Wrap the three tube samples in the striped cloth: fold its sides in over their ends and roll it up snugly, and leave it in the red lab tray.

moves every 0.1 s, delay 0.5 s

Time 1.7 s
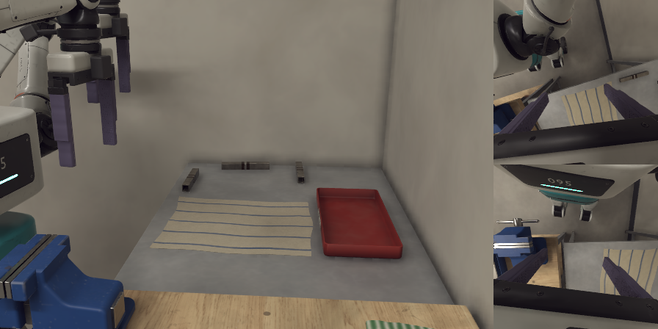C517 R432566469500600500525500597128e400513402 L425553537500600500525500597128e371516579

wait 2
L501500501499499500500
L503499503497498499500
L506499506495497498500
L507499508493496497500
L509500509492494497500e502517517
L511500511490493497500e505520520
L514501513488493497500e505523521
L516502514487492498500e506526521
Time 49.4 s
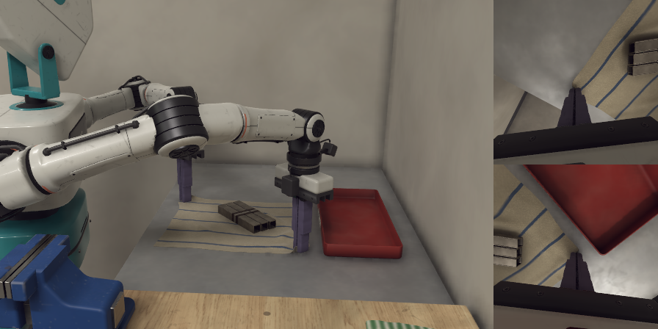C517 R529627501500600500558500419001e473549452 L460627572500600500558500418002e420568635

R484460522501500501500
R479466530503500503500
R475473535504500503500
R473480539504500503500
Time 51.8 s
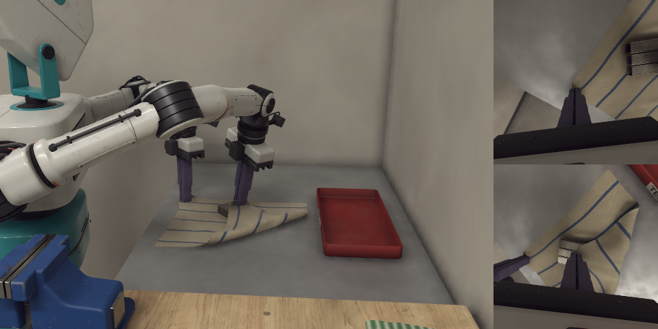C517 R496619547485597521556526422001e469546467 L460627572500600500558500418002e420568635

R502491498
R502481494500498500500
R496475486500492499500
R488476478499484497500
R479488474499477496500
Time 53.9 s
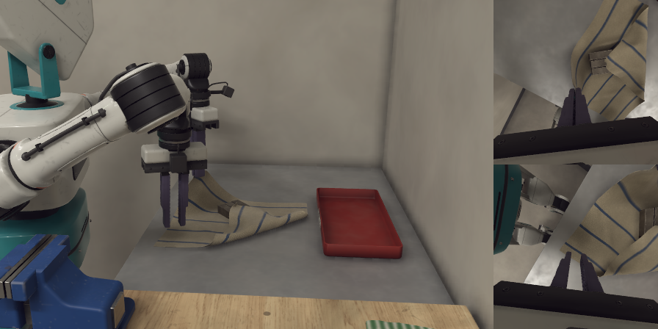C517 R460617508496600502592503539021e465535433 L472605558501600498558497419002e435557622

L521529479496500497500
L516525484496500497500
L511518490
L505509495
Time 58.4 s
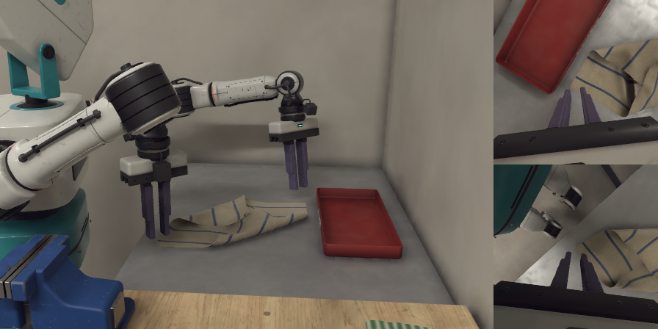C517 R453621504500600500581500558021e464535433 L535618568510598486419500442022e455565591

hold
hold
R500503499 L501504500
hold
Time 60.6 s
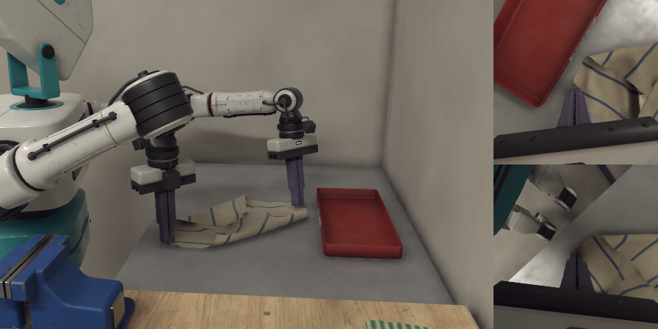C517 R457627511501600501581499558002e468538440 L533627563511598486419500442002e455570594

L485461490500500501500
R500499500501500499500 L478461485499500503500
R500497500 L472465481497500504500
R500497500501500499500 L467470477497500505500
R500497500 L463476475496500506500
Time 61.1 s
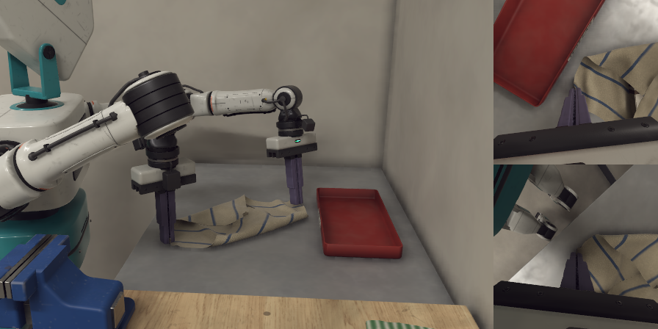C517 R457627511500600500581499558002e468538440 L532624562510598486419500442002e454568595

R501497500500500499500 L460487472495500508500
R501497501501500498500 L458497471494500509500
R500497501 L458508471493501510500
R500497500 L460516473493501510500
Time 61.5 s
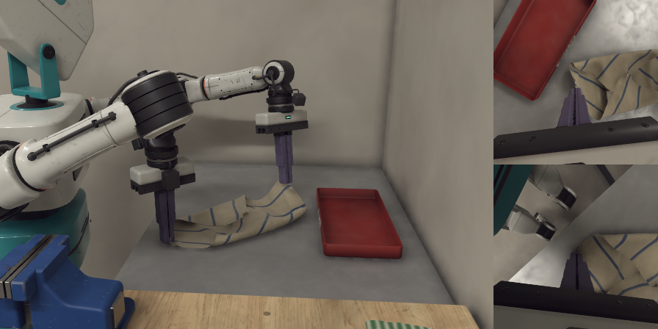C517 R457627511501600501581498558002e467538439 L523608556508598484419497442002e452561597

R501497500500500499500 L465523476493500510500
R501498500 L470527479493500509500
R500499500501500499500 L476530483494500508500
R500499500 L481531487496500506500
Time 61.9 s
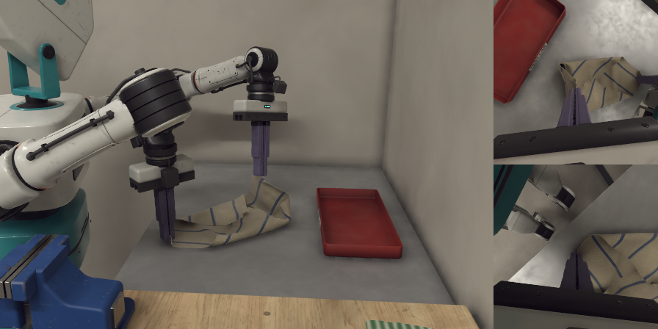C517 R457626511503600502581496558002e467537438 L506601544498597477420485442002e450560601

R500498500 L485526490497500505500
R500498500 L490518493497500504500
L495509496
L498503499
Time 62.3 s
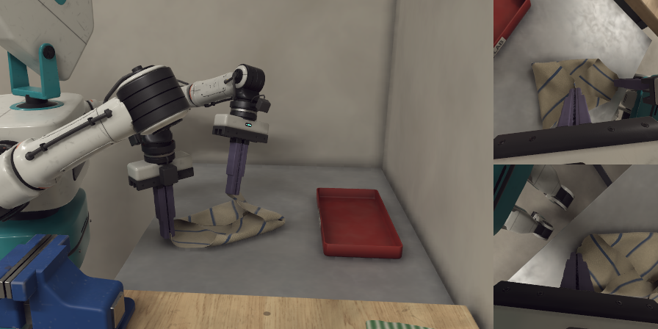C517 R457624511505600503581494558002e466536438 L490610533485593468423469445002e449569605

hold
hold
hold
hold
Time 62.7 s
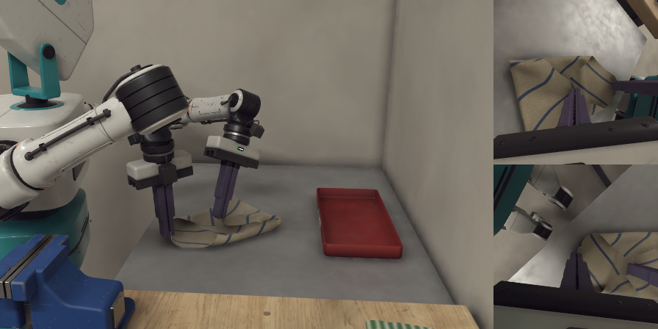C517 R457624511505600504581494558002e466536437 L484621528478590463425460447002e449577607

L500500500500500500520
hold
hold
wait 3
R502495501 L501495502
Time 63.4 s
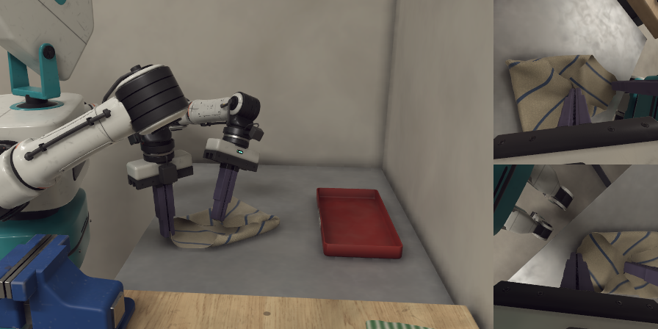C517 R457623511505600504581494558002e466536437 L483622528477590463425459447002e448577607

R504485503 L503487505
R509473506500500499500 L507478514501500499500
R514462510 L510471526502500498500
R520457515501499499500 L512473538504500497500
R528458520502500498500e494488511 L512484548507501496500
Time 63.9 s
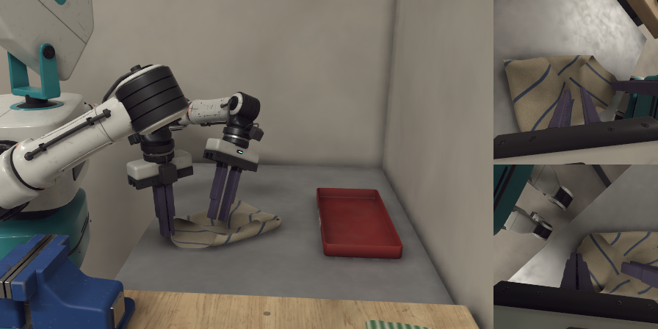C517 R457623511505600504581494558002e466536437 L483622528477590463426459447022e448577607

R534463524502500496500 L513491554509501495500
R537467527503500495500 L513493556509501495500e485482517
R541474529504500494500 L512493556509501495500e486479515
R545481530505500493500 L512493555509501495500e485480514
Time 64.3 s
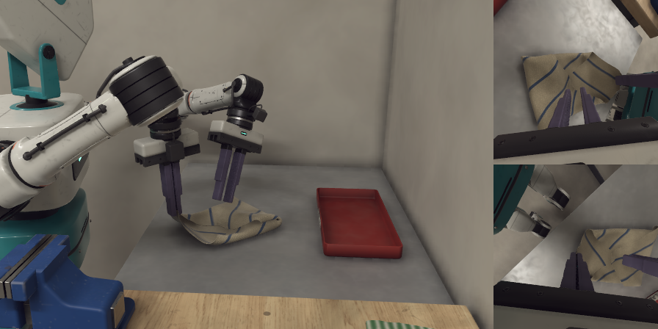C517 R462610515506600504581493558002e464533437 L487611537479591464425462446022e448572609

R546491532505500493500 L513493555509501494500e484480513
R547502533506500492500 L513493556509501494500
R547512532506500491500 L512493555509501494500
R545518530506500490500 L512493552509500495500
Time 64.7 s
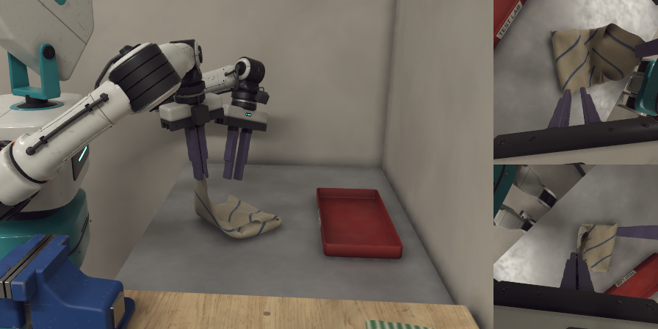C517 R477594526511599508581486558002e463529444 L492607560486596476422474443022e443565615

R540524528506500491500 L510494543508500496500
R535529524506500492500 L507496531506501497500
R530532521505500493500 L505497519504500498500
R525535517504500494500 L502498508
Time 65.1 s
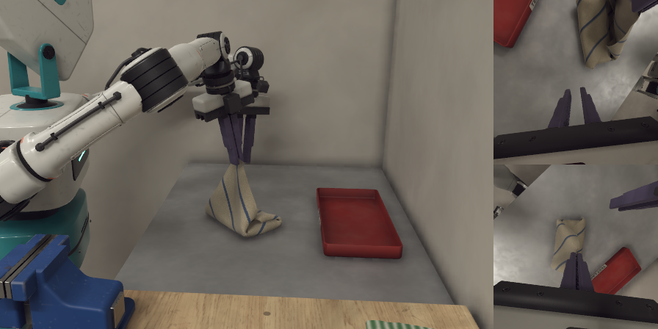C517 R497591540521597515579474556002e464532456 L497604585494599489419489442022e436558621

R521536515504500495500
R520536514504500495500
R517532512504500495500e504516510
R513525510503500496500
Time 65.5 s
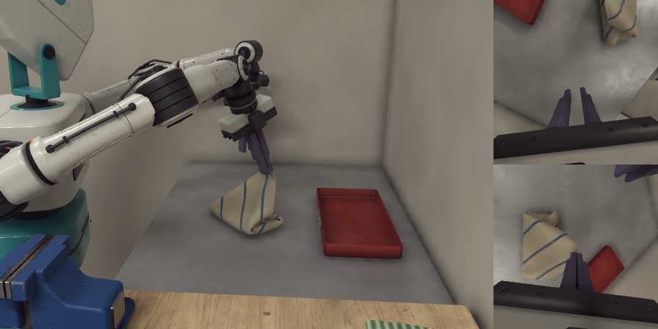C517 R514602551532592523575461554002e467540464 L501601602499600499419499442022e433556623

R508515506
R503507503
hold
R500500500
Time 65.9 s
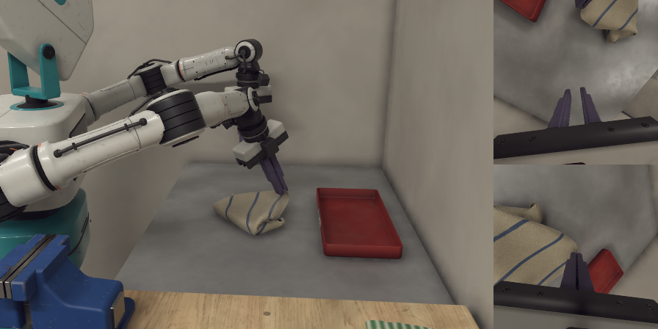C517 R523617558538588527572453552002e470549469 L501601603500600500419500442022e433556624

hold
hold
R500500500500500500520
hold
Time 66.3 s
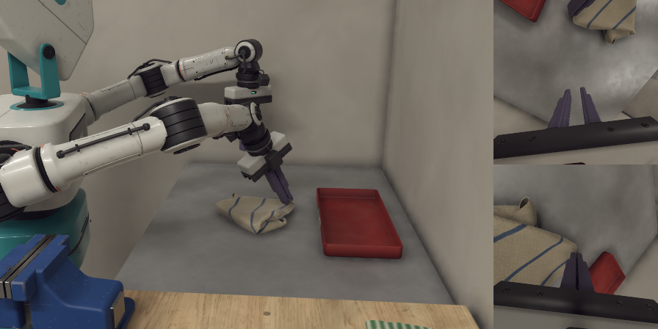C517 R526623560540587529570450551002e470553472 L501601603500600500419500442022e433556624

hold
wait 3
R498496498
R494488496
R489477491
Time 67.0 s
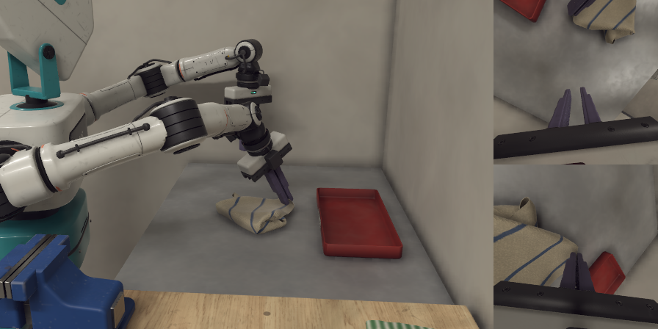C517 R526623560540587529571451551012e470553472 L501601603500600500419500442022e433556624

R484468486499500502500
R481463478497500505500
R478463471494500508500
R477464467493500510500
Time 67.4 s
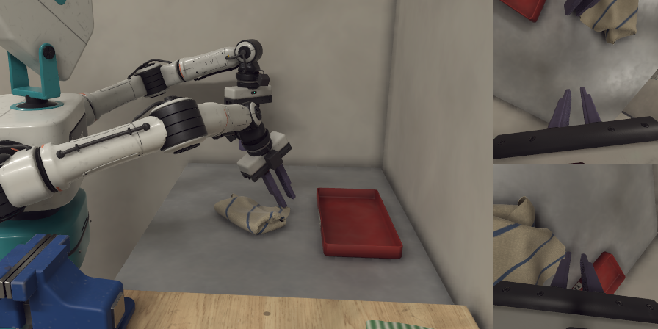C517 R526622560540587529570450551022e470553471 L501601603500600500419500442022e433556624

R476464466492500511500
R477465466492500511500
R478467468492500511500
R481473473493500509500
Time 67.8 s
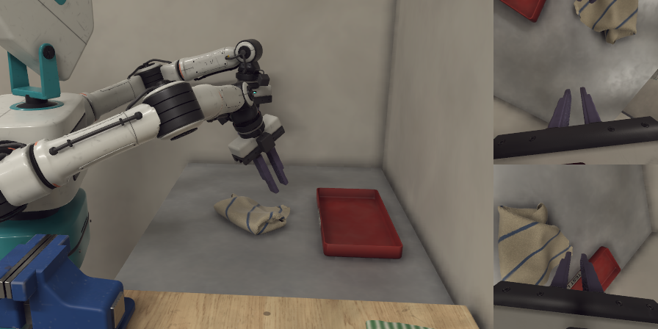C517 R519609553538588527572453552022e469544464 L501601603500600500419500442022e433556624

R487481481495500506500
R492489489497500504500
R497495495
hold
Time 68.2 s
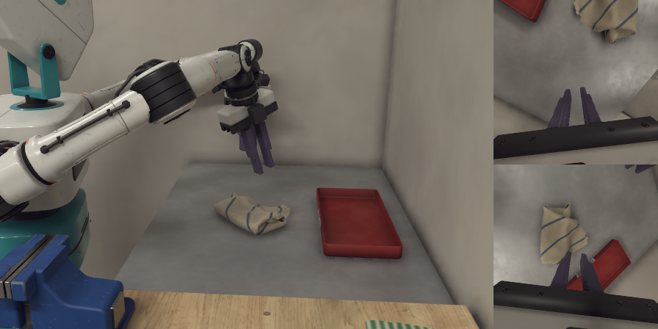C517 R509594539524595518578470556022e467536457 L501601603500600500419500442022e433556624

hold
hold
B500500497
B500500487
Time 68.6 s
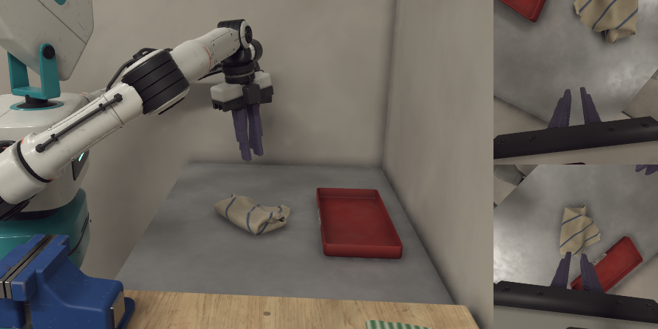C517 R503584530515598511580482557022e465532455 L501601603500600500419500442022e433556624

B500500472
L501500498500501500500 B500500458
R500500498 B500500447
B500500439
R500500499 L500500499 B500500432
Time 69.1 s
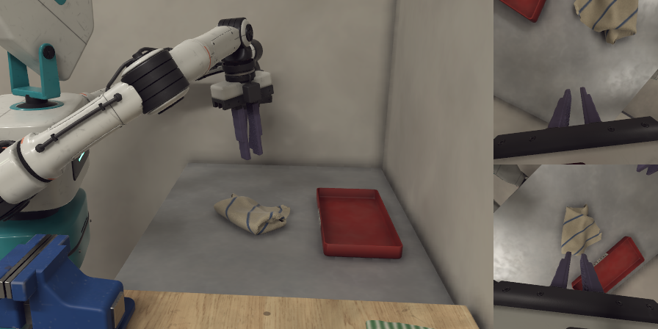C517 R503584529514598510580483557022e464532455 L501601603500600500419500442022e433556623

B500500429
B500500429
B500500433
B500500439
